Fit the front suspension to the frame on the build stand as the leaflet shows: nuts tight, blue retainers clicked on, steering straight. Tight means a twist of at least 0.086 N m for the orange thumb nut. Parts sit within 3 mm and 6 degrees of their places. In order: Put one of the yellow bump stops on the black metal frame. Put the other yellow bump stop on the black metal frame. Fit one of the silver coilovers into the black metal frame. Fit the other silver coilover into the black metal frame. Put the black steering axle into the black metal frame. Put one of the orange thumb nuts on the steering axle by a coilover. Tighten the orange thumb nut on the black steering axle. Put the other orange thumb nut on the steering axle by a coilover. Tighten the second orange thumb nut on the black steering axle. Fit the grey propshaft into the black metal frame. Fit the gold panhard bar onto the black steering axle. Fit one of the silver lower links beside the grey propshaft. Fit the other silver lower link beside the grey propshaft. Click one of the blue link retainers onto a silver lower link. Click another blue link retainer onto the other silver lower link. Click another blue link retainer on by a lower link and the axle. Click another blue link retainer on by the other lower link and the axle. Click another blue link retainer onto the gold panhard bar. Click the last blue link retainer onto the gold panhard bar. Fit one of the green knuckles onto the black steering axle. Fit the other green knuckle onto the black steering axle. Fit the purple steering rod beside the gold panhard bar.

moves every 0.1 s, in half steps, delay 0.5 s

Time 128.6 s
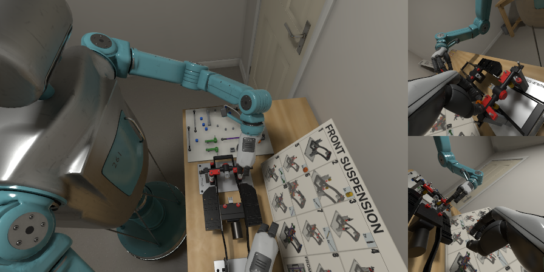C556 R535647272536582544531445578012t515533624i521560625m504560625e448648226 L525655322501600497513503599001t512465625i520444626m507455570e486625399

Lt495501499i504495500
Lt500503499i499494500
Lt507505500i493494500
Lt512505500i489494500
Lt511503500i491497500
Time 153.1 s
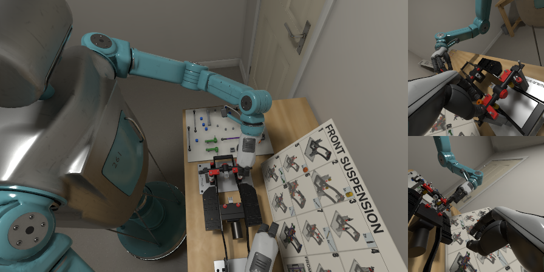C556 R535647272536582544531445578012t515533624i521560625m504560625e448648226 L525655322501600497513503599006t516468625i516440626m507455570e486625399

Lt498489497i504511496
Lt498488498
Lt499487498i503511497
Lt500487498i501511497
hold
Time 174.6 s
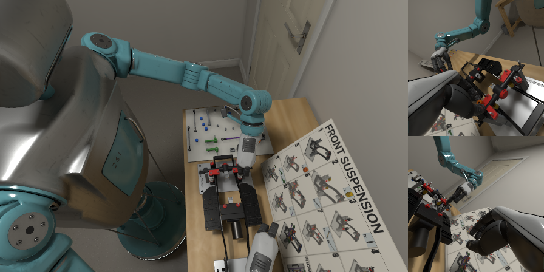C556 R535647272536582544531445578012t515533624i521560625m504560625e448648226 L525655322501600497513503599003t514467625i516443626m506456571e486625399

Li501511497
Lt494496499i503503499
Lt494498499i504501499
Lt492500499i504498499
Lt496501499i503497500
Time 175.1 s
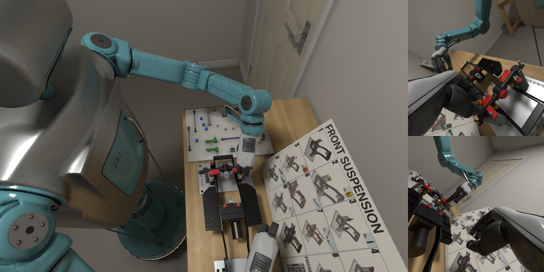C556 R535647272536582544531445578012t515533624i521560625m504560625e448648226 L525655322501600497513503599001t512466625i521444626m506456571e486625399

Lt501504499i498494500
Lt508506500i492494501
Lt512506500i488495500
Lt510503500i491498500
Lt506496499i496504499
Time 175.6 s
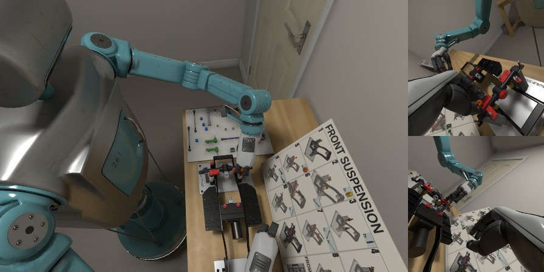C556 R535647272536582544531445578012t515533624i521560625m504560625e448648226 L525655322501600497513503599000t505465625i527445625m506456571e486625399

Lt502490498i500510498
Lt501488498i501512498
Lt499490498i502511497
Lt499490498
Lt498490498
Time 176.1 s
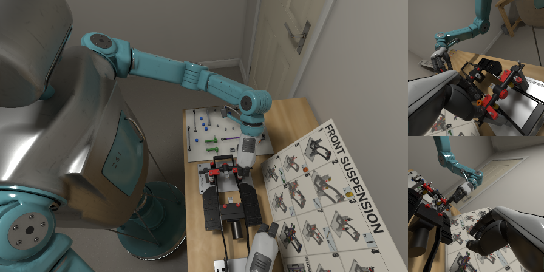C556 R535647272536582544531445578012t515533624i521560625m504560625e448648226 L525655322501600497513503599009t515470625i516438626m506456571e486625399

Lt498489498i503510497
Lt497488498i503510497
Li503511497
Lt497487498i502511497
hold
Lt498487497i501511496
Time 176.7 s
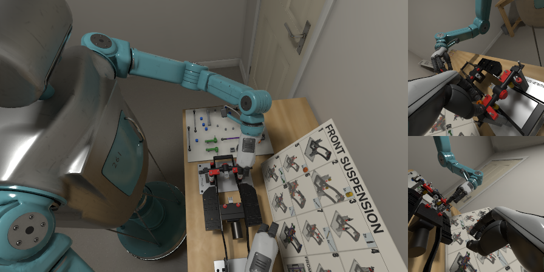C556 R535647272536582544531445578012t515533624i521560625m504560625e448648226 L525655322501600497513503599003t515467625i517443626m506456571e486625399

Lt493497499i503501500
Lt491499499i505499500
Lt492500499i504497500
Lt497502499i500495500
Lt505506499i494493500
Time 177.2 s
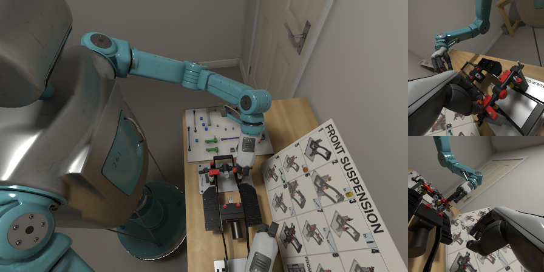C556 R535647272536582544531445578012t515533624i521560625m504560625e448648226 L525655322501600497513503599000t512466626i522445626m506456571e486625399

Lt511506500i489494500
Lt512505500i490496500
Lt508500499i494502499
Lt504493498i499508498
Lt501488498i501512498
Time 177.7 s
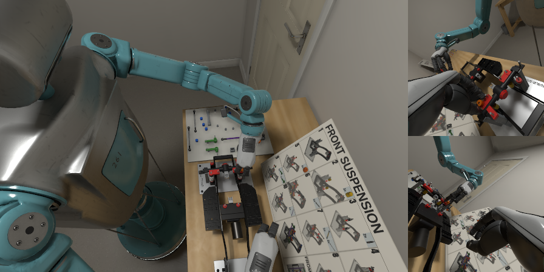C556 R535647272536582544531445578012t515533624i521560625m504560625e448648226 L525655322501600497513503599000t504465625i527444626m506456571e486625399

Lt499489498i502511498
hold
Lt498490498i502510497
L500500500i502510497
Lt497489497i503510496
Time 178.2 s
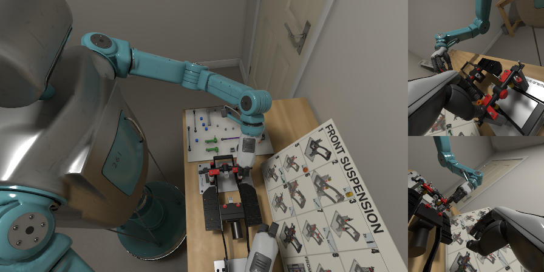C556 R535647272536582544531445578012t515533624i521560625m504560625e448648226 L525655322501600497513503599006t516469624i516441625m506456571e486625399

Lt497488497i504511496
hold
Lt498487498i502511497
hold
Lt494497499i503501500
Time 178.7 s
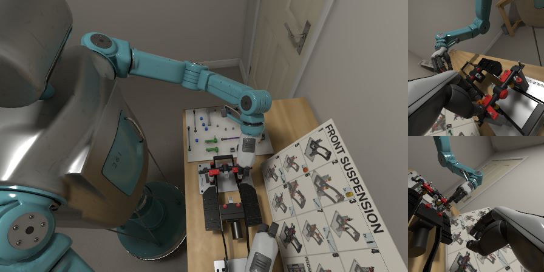C556 R535647272536582544531445578012t515533624i521560625m504560625e448648226 L525655322501600497513503599003t514467625i517443626m506456571e486625399

Lt491499499i504499500
Lt490500499i505497500
L501500497t495501499i502496500
Lt503504499i497494500
Lt510506500i491494500
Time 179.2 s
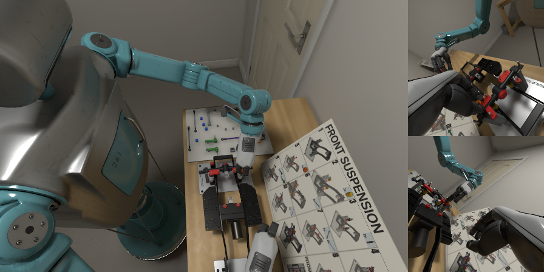C556 R535647272536582544531445578012t515533624i521560625m504560625e448648226 L525655323501600497513502599000t512465626i523446626m506456571e486625399

Lt512505500i489495500
Lt509501500i492499500
Lt505495499i497505499
Lt502490498i500511498
Lt501488498i501512498
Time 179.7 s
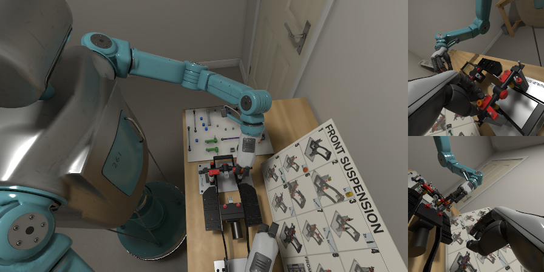C556 R535647272536582544531445578012t515533624i521560625m504560625e448648226 L525655322501600497513503599002t504466625i526443625m506456571e486625399

Lt498490498
Li502510497
Lt498490498i503510497
Lt498489497
Li504510496
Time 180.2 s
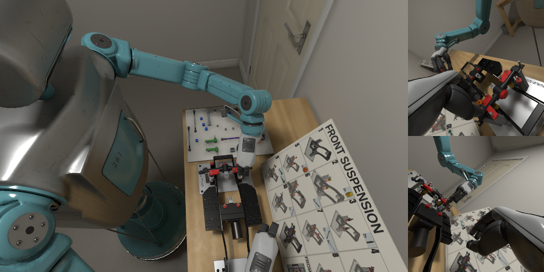C556 R535647272536582544531445578012t515533624i521560625m504560625e448648226 L525655322501600497513503599004t516468624i516442625m506456571e486625399

Lt497488497i503511496
Lt497487498i503511497
Li501510497
hold
Lt492498499i503499500
